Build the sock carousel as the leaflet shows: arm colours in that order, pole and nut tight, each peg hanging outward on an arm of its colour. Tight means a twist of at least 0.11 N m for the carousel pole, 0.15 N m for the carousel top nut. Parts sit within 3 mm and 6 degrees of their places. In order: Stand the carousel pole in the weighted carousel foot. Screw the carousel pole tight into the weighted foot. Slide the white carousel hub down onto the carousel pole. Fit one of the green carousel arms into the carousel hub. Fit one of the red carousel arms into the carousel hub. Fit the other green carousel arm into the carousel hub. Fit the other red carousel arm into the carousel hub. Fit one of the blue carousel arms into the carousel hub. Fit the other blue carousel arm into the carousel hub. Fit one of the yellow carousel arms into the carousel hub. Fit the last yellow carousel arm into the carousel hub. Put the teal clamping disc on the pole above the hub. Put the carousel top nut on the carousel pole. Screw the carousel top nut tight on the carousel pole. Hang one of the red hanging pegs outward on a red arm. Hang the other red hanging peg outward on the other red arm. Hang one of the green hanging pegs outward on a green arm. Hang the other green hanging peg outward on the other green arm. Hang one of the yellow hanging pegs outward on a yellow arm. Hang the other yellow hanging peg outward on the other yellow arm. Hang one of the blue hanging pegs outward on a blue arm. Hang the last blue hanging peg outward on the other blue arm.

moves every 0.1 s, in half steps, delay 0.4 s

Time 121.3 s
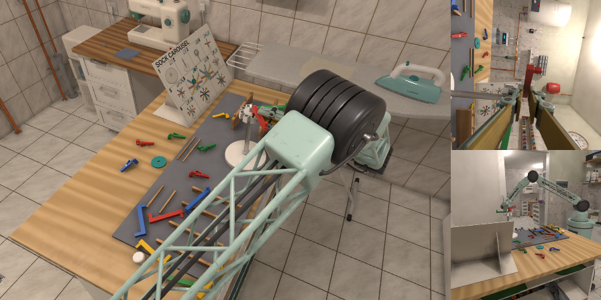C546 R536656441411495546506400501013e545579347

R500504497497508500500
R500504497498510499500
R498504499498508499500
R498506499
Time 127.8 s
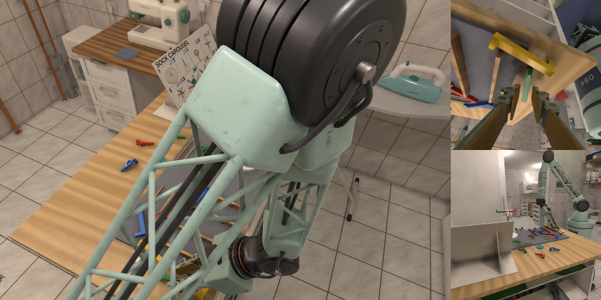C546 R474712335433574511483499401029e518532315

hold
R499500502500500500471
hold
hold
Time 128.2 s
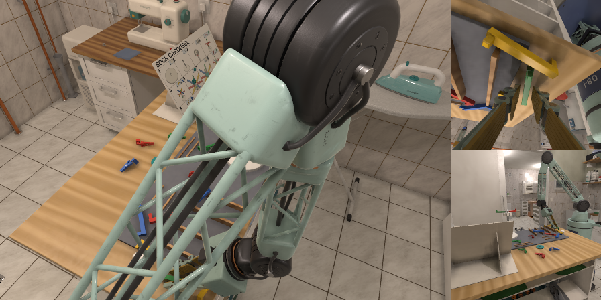C546 R472715335433574511483500401029e519535318

hold
hold
hold
hold
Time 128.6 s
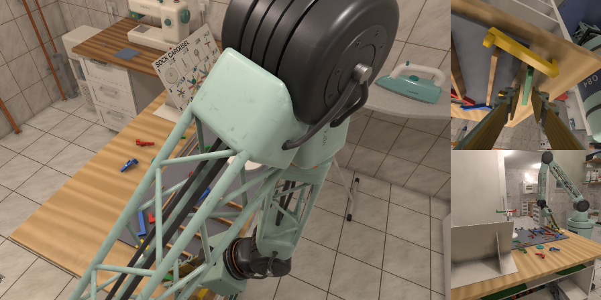C546 R472715335433574511483500401024e519535318

hold
R504470505504494498500
R507442513508484493500
R509446525515470487500
R514468544522456484500
R517474553525448484500
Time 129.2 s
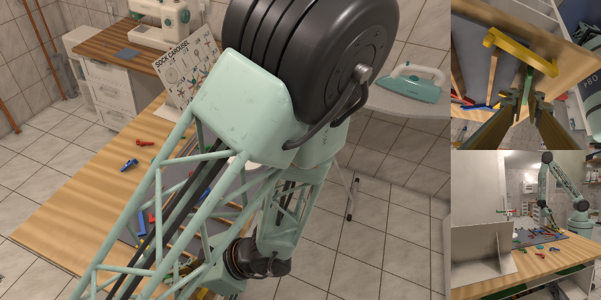C546 R472715335433574511483500401012e519535318

R518472559526444482500
R519470560530442480500
R521470562529442482500
R521468562527442481500
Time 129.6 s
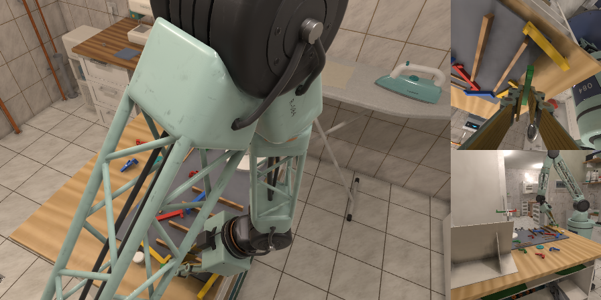C546 R474704340439579505505511401012e503524315

R521468564526442482500
R520468566523440483500
R521468567523440483500
R520466569522440482500
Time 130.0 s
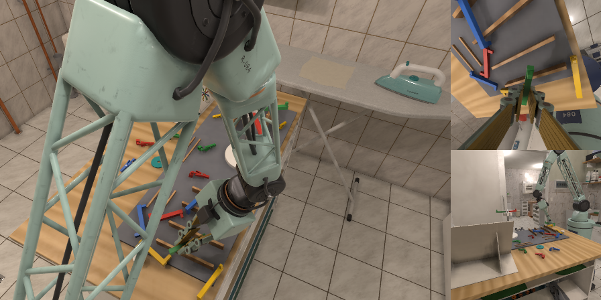C546 R479698353450586496550526417012e488519317

R523464568522440482500
R523466571519438482500
R525466572516438482500
R524464577515438481500
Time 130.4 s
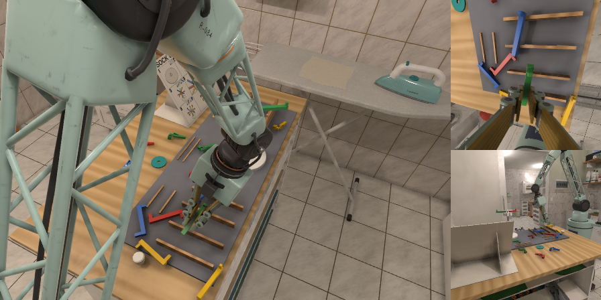C546 R483691368464593492584528454012e477515317

R524460577513438480500
R524460577512436479500
R526462578510436477500
R529462580508436476500
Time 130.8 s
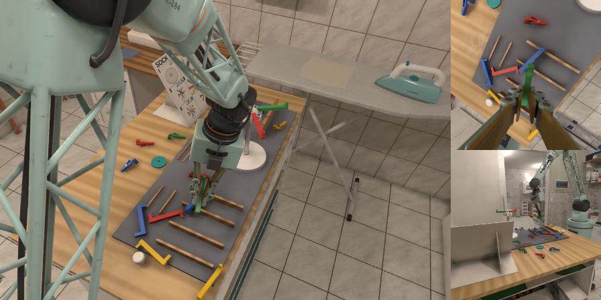C546 R488683383481598491598520502012e469514319

R528460582507438478500
R526458584506438476500
R528458585502436474500
R528458588501436473500
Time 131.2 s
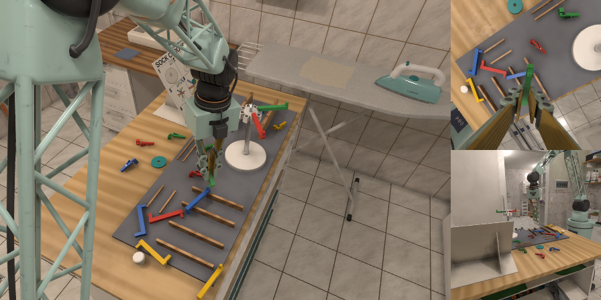C546 R493675398496600493589506545012e462514321

R530458589499438472500
R530458589498438470500
R531456590497440468500
R530458586494444468500
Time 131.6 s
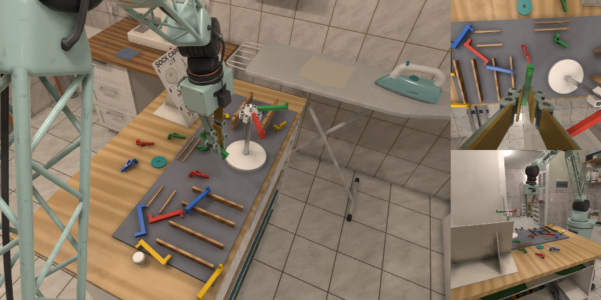C546 R499665419516599499553492585012e458515326

R526464578493450469500
R519488557496464476500
R511510534499478484500
R506514515
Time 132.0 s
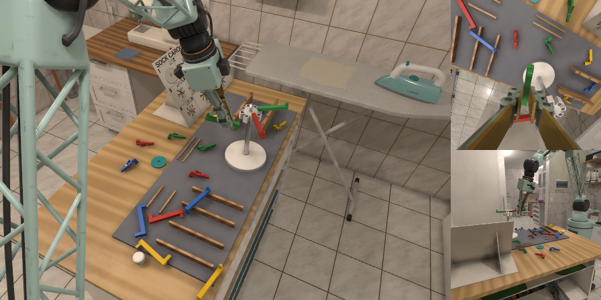C546 R505656436532595506512490599012e455518332

R502504501502496497500
R500500497
hold
hold
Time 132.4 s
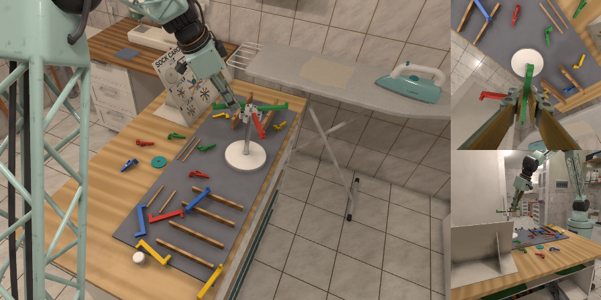C546 R510652451546588513478497597012e452521338

hold
R500502500
R501504498500500503500
R501508498
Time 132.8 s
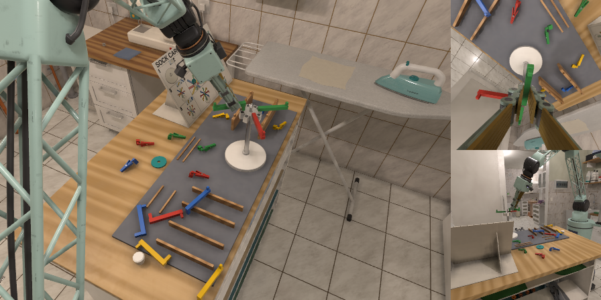C546 R510652452547587515476496597012e452521337

R500510500502500501500
R499510502
R500510500
R498510499
R500514500
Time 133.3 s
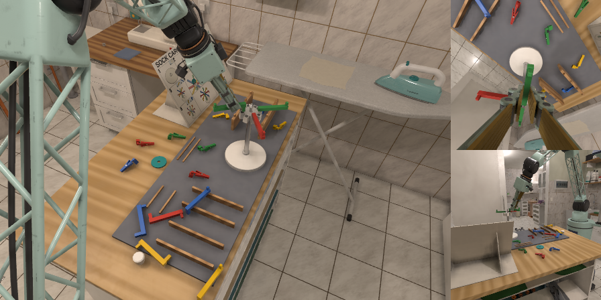C546 R510653451546588515476496597012e453521337

R500516500
R500500500499500502500
hold
hold
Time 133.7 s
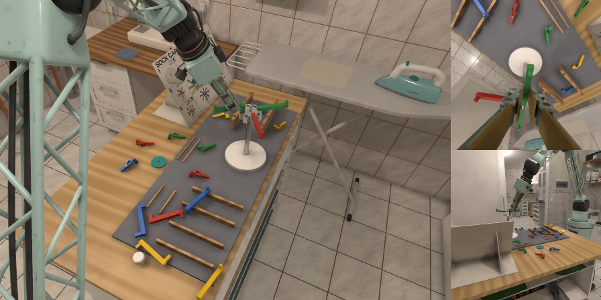C546 R510654451546587516476495597012e452521338

hold
hold
hold
R501494498500500503500
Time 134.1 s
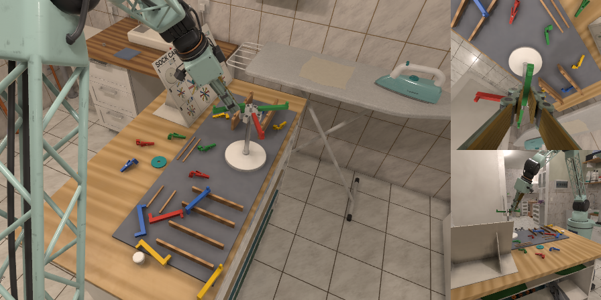C546 R510654451547587516476495597012e452521338

R501488498
R500490500
R496496502499502502500
hold
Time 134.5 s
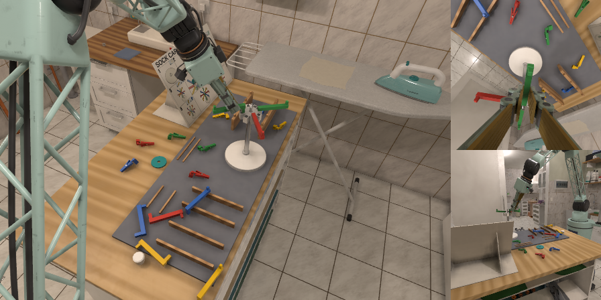C546 R510654451546587516476495597012e452521338

hold
hold
hold
R503502500499498504500
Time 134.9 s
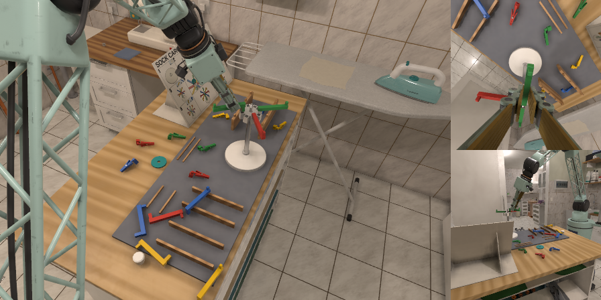C546 R510653451545588516476495597012e453520337

R506502499498496509500
R504506498
R501508498499500504500
R500510500
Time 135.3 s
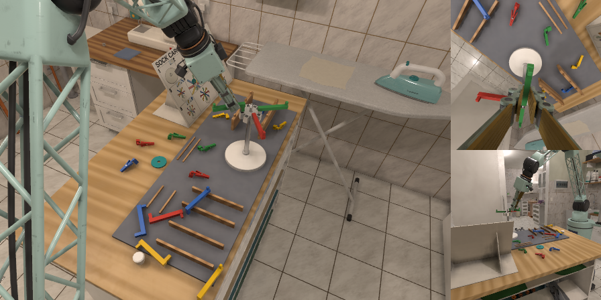C546 R509653451545588515476495597012e453521337

R500510500
R502512501
R502512501
R500510500
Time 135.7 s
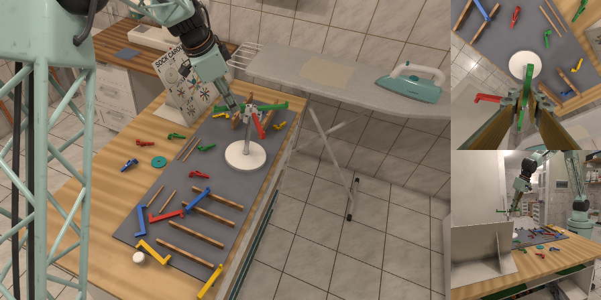C546 R510654451541590515475495597012e454521337

R500512500
R500512500
R502510501
R502510501
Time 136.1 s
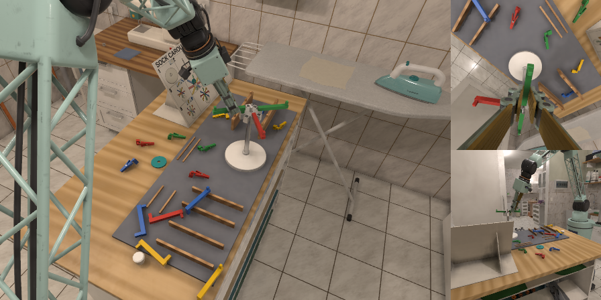C546 R510656451540590515475495597012e455522338

R500510500
hold
R502500501
hold
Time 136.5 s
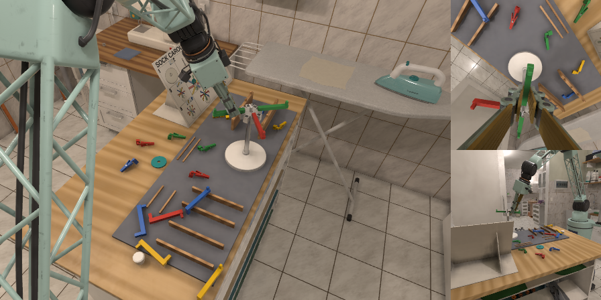C546 R510658451541590515475495597012e455522339

hold
hold
hold
hold
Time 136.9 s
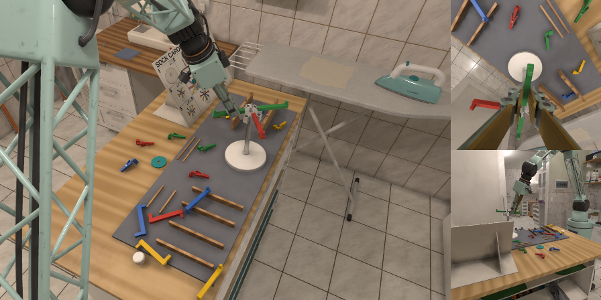C546 R510659451541590515475495597012e455522340

R500500500500500500514
R500500500500500500513
hold
hold
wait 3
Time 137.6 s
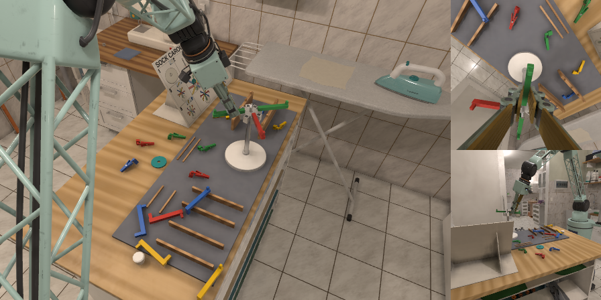C546 R510659451540590515475495597012e455522340

hold
R483468489503506502500
R467440477506516505500
R464440465511530511500
R470470464517544518500
R473486459518554522500
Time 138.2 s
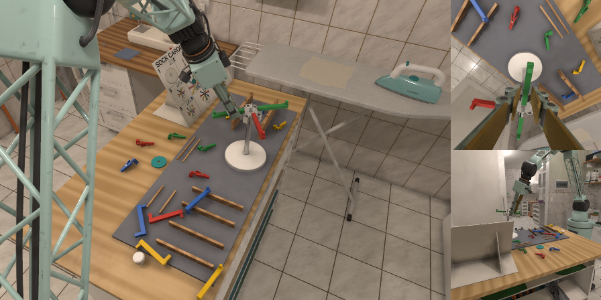C546 R510659451541590515475495597025e455522340

R471488452519558525500
R473494454518560526500
R472498451518562526500
R471502452513562525500
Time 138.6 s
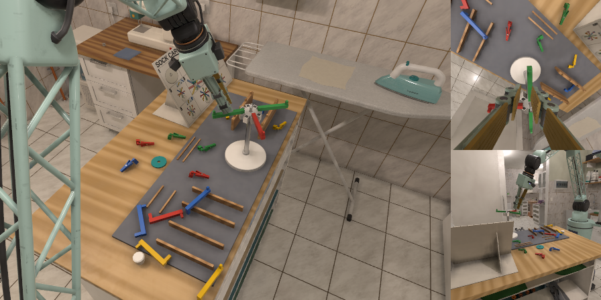C546 R503649445537592515497485599025e452516330

R471508452510562526500
R471516455508562526500
R474522452505562526500
R473528454503562525500
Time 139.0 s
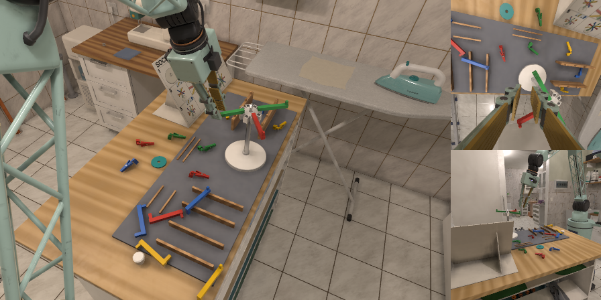C546 R497647435527595515544474586025e451512320

R473532454500562526500
R473540454498564526500
R474548455496562525500
R473556454492562524500
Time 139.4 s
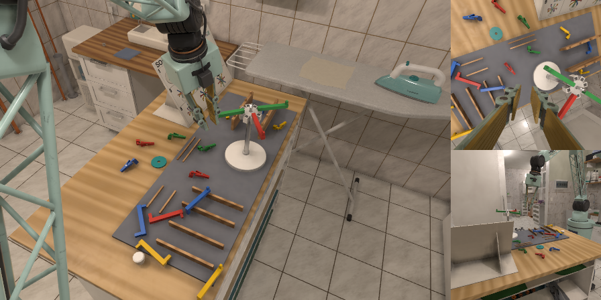C546 R491650425516598513582479553025e452509314

R473558456489562524500
R475564458486562522500
R474566455484564521500
R475570458483562519500
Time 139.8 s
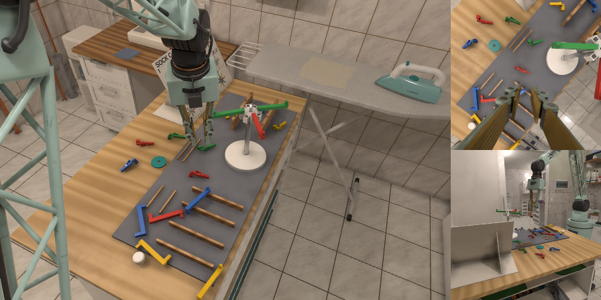C546 R485658414504600509600495508025e454509312

R476574459480560520500
R476578459477560517500
R476576459475560516500
R477570462476556514500
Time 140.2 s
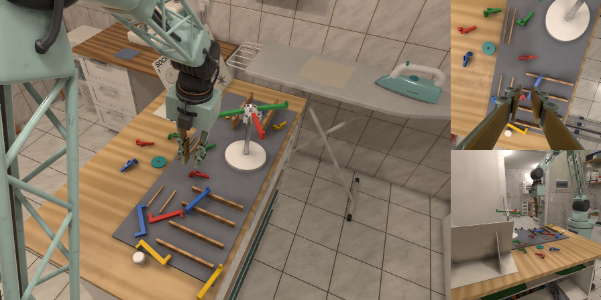C546 R480670406493600502594508466025e458512318

R480568467479548511500
R478564473484534508500
R480558480489522504500
R489536489
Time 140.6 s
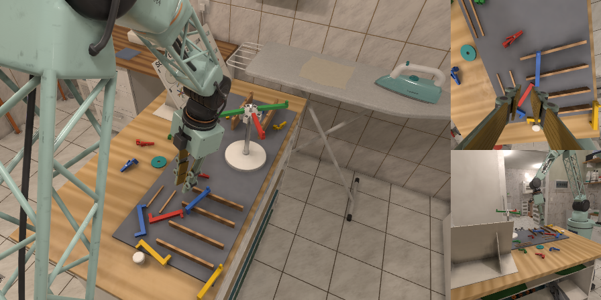C546 R474687397479598493567509426025e465518329

hold
R498498499500500500500
R500500500
R500500500500500500496
